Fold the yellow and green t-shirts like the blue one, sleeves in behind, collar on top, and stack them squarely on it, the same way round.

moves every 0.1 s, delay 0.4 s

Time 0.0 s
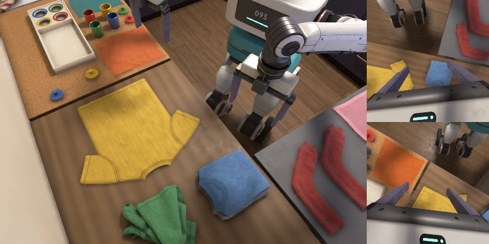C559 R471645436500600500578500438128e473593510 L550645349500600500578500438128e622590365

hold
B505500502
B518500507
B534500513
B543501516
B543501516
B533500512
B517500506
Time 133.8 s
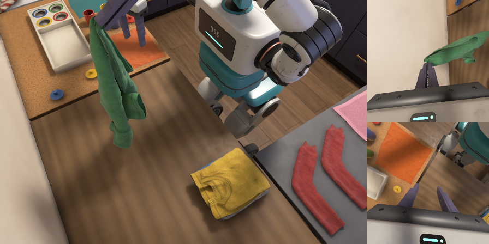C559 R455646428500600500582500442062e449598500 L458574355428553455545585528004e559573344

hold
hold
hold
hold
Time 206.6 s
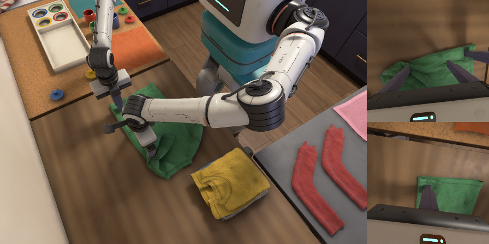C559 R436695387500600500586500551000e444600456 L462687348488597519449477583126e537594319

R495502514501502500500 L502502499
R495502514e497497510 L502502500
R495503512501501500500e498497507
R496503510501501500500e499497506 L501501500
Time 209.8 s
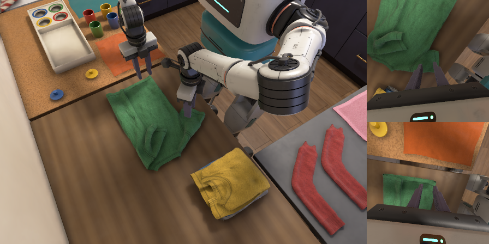C559 R460685421500600500585500552034e440584485 L506682375500600499535501594035e543580319

hold
hold
hold
hold
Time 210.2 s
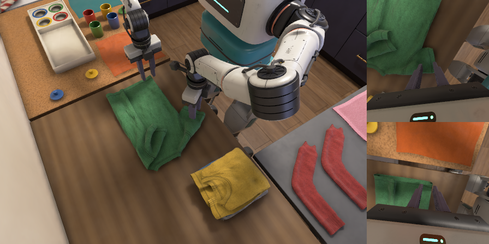C559 R462690423500600500585500552034e439587485 L509689377500600500542500591035e540584319

R500502500 L500502499
R500505500500500500497 L500505499
R500506500 L500507500
R500505500 L500506500
R500505501 L500506500
R500506501 L500506500
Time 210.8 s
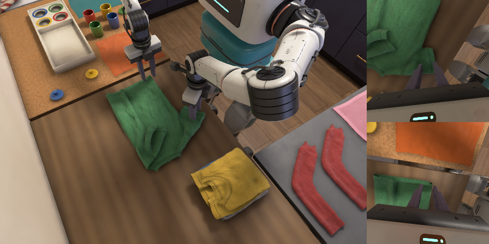C559 R462690423500600500585500552034e439587485 L509690377500600500542500591035e540585319

R500507501 L500507500
R500508500 L500508500
R500507500 L500507500
R500505500500500500497 L500505500
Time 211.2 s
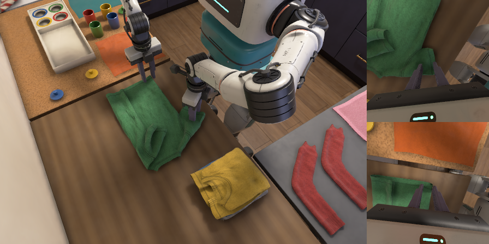C559 R462693423500600500585500553031e439589485 L509693377500600500542500591035e539587319

R500502500500500500509
hold
R500502500500500500504 L500502500500500500493
hold
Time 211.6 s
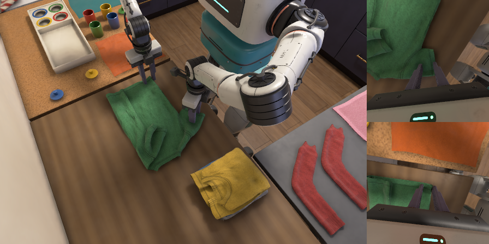C559 R462696423500600500585500553031e438591484 L509696377500600500542500591036e538589319

hold
L500502500500500499504
hold
hold
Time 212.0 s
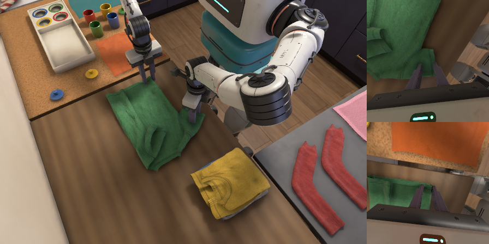C559 R462696423499600499585501552028e438591484 L509696377499600500542500591035e538589319

R501501500501500499494 L500502499500500500494
R500502500 L499502499
R499502500500500499495 L499501498500500500490
R499501499 L499502497499500500490
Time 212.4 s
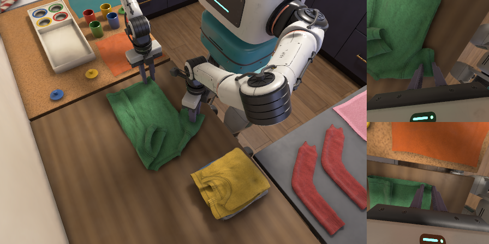C559 R462696423499600499585501552025e438591484 L509696377500600500542500591029e538589319

R498502499500500500496 L498502496499500500490
R498502499 L498501497500500500491
R498501499500500500497 L498502496500500500490
R498502499
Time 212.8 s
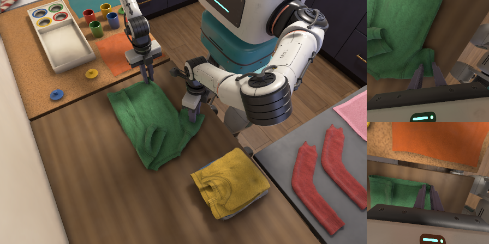C559 R461696423500600500585500552014e438591484 L509696376500600500542500591020e538589319

R498502499 L499501497500500500495
R498502499 L499502496500500500495
R498502499 L499502496
R498502499 L499502497
